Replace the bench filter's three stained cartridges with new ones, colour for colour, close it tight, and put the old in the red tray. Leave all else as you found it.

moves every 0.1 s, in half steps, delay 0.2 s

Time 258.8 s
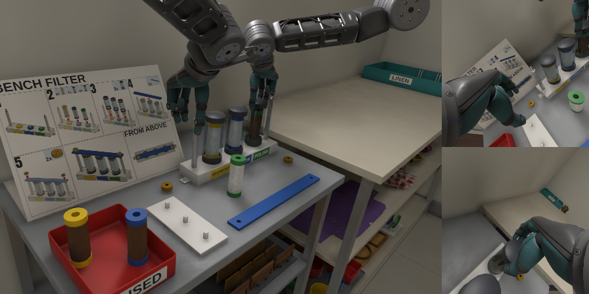C525 R535577492499600500554501584058t515510625i523583626m507583625r490540566e609504471 L489566415500600500558500418054t515488625i524419626m507418625r490459566e466470327

R501498502501430497500t502520497i499488499m499490498r500500499
R498500501500402500500t502539489i498481496m499482495r500500497
R501500502500388500500t503548483i498477494m499478493e576468594
R501498502499384498500t503544485i498479495m500480494r500500497
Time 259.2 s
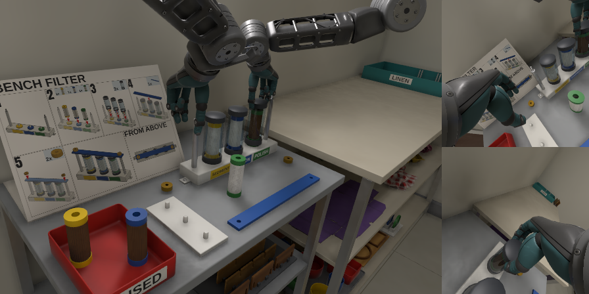C525 R535577491500600500551500586051t516513625i524578626m506580625r490540566e610504472 L489566415500600500558500418054t515488625i524419626m507418625r490459566e466470327

R501498504499384498500t502538489i499482496m501483495r500500497
R499498504499384498500t500530492i499486497m501487496e550442612
R499498504500384500500t499522496i499490499m501491498r500500497
R499498504500384500500t498515498i499494500m500494499
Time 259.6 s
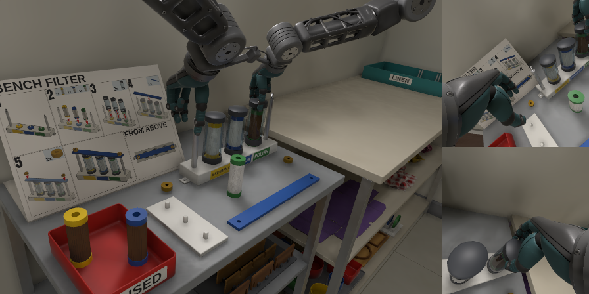C525 R535577491500600500475500597048t516515625i524577625m506579625r490540561e624496491 L489566415500600500558500418054t515488625i524419626m507418625r490459566e466470327

R499498504500384500500t498511499i499497500m500497500r500501497e509430603
R499498504499386498500t497507499i499498500m500499500
R499498504499398498500t498510498m500498499
R499498504498416501500t498513498i499495499m500496499r500501499
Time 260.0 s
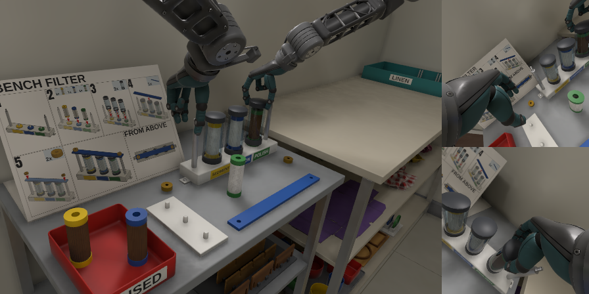C525 R535577491500600501413500549050t516513625i524578626m506579625r490541558e629483512 L489566415500600500557500418054t515488625i524419626m507418625r490459566e466470327

R498498505498446501500t499506500i500498500m500498500
R496498506500474500500t500499500i501500500m500500501r500500501
R496498506500510500500t500497500i500502500m500502500r500499501e499502498
R497500503500544500500t499495500i500504500m500505500
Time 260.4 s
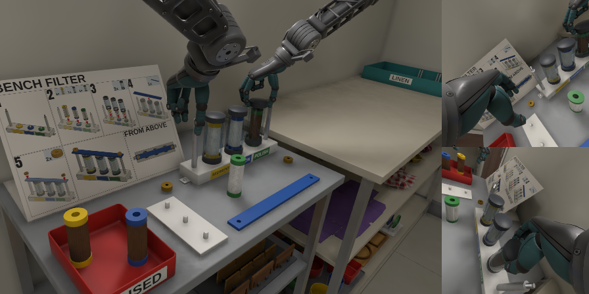C525 R535577491500600500400500493051t516513624i524579625m506580625r490542556e625474526 L489566415500600500558500418054t515488625i524419626m507418625r490459566e466470327

R497500499498576501500t498495500i499508500m500505500r500499503
R499500496498598501500i499506500r500499505e529556415
R500500500501612502500t499499500i500503500r500499506
R498500501503616501500t500501500r500500505e496568399
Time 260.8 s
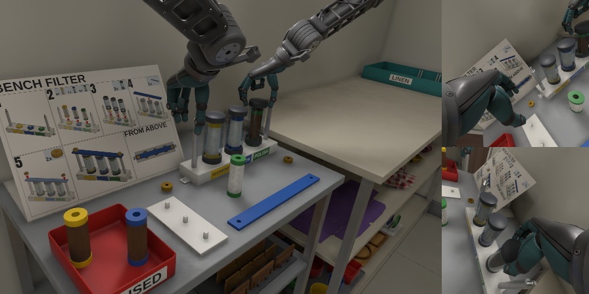C525 R534577491500600500401500517061t516508625i524583626m506584626r490541558e627478520 L489566416500600500557500418054t515488625i524419626m507418625r490459566e466470327

R500500500503616501500i500499500
R498498501503616501500t500501500r500500502
R502500499501618502500e452560390
R501500497501618502500
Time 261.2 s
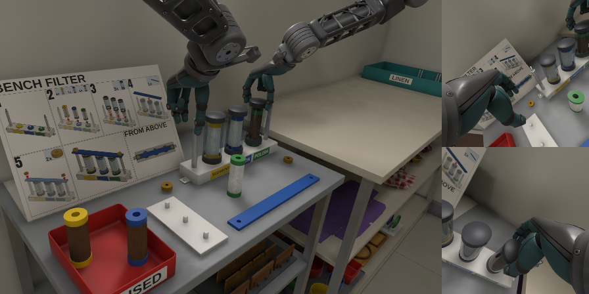C525 R535577492500600500442500582064t515507625i524586626m506585626r490540565e628490501 L489566415500600500558500418054t515488625i524419626m507418625r490459566e466470327

R500500500502616499500
R499502498500616500500t500502500i500499500m500497500e418536402
R499502496500604500500t500504500i500496500m500495500
R499500498500586500500t500504500i500496500m500495500
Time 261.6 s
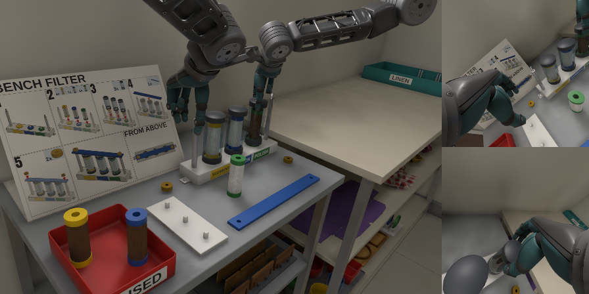C525 R535577492499600500519500598063t515507625i524586626m506585626r490540566e617501479 L489566415500600500558500418054t515488625i524419626m507418625r490459566e466470327

R499500498499554498500t500504500i500496500m500495500
Rt500504500i500495500
R500500500t500504500m500499500
R499500498500500500500t501512499i500495499m500493498r500500499
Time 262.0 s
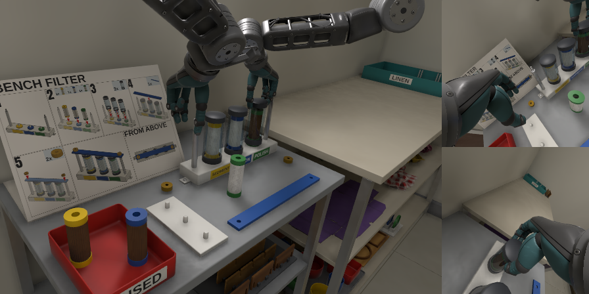C525 R535577491500600500572500570055t515511625i524581626m506581626r490540566e604504466 L489566415500600500558500418054t515488625i524419626m507418625r490459566e466470327

Rt502530494i499487498m499484496r500500497
R500500500500490500500t504545485i498479495m499476492
R500498500500460500500t504543486r500500497
R500498500500430500500t504541487i498478495r500500497e555490555
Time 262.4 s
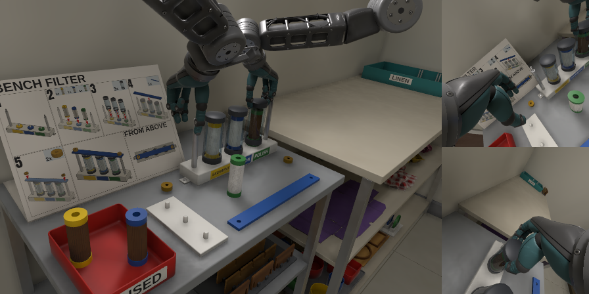C525 R535577491500600500573500568050t515514624i524578625m506580625r490540565e603505465 L489566415500600500558500418054t515488625i524419626m507418625r490459566e466470327

R501498502500404500500t503535490i498482496m500480494r500500497
R499498503500388500500t501527494i498486498m500484496r500500497
R499498503502382499500t501520496i499490499m500488497r500501497e575460605
R499498503502382499500t500515498i499493499m501490498r500501497
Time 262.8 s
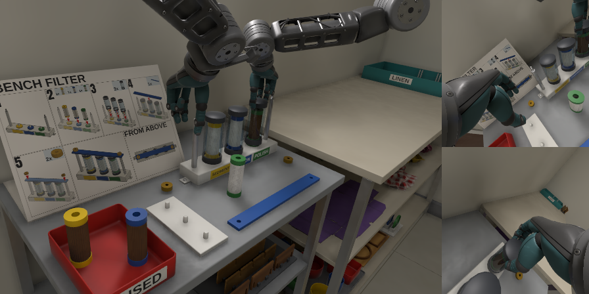C525 R535577491500600500538500592048t516515625i524578625m506579625r490540561e613503475 L489566415500600500557500418054t515488625i524419626m507418625r490459566e466470327

R499498503499382498500t499511499i500495500m501492499
R499498503499382498500t499510499i500496500m501494499r500501498e540434613
R501498502500382500500t499514498i499495499m500493498
R501500502500382500500t500521497i499492499m500490498r499502500
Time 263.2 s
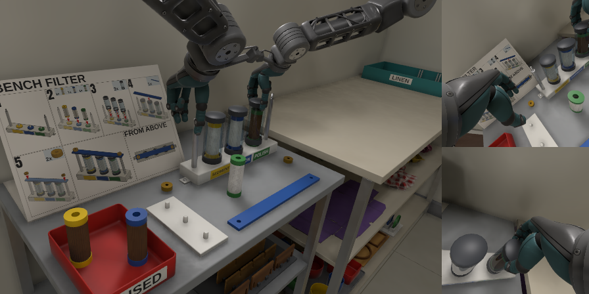C525 R535577491500600500458500591050t516513624i524578625m506579626r490541557e626494495 L489566415500600500557500418054t515488625i524419626m507418625r490459566e466470327

R499500503497384499500t500526495i499489498m500487497e492432603
R499498503497388499500t501529494i499487498m500485496r500501500
R499498503497400499500
R499498503498418501500t501527494i498488498
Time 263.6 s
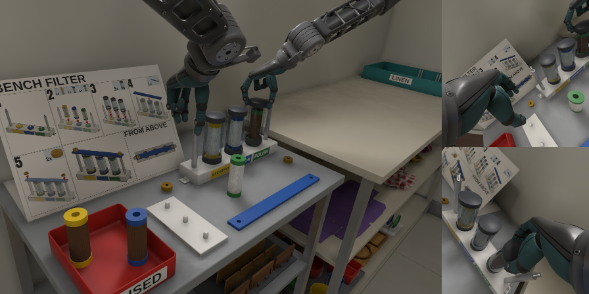C525 R535576491500600501405500531050t516513624i524577625m506579626r490543556e629480516 L489566415500600500558500418054t515488625i524419626m507418625r490459566e466470327

R498492505500452500500t501526495i498489498m499486496
R499484503t501524496i498490499m499487497
R499478498t501522496m500488497
R498478501t501520497i499491499
